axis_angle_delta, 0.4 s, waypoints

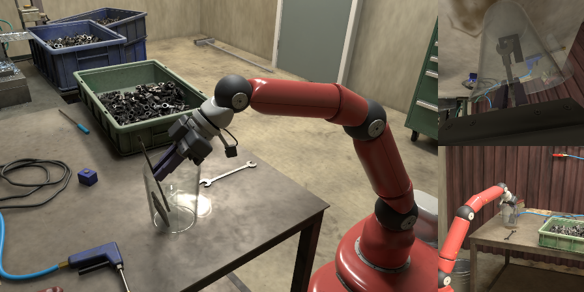R 708 -222 902, 68 -22 -70, 31 95 0, 14. Camera 1005 372 1359, -52 -68 -51, -80 60 2

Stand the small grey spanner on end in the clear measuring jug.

position: 0.2 0.0 -1.4; rotation: 0.13 0.99 0.00 1.2; gripper: 0.0
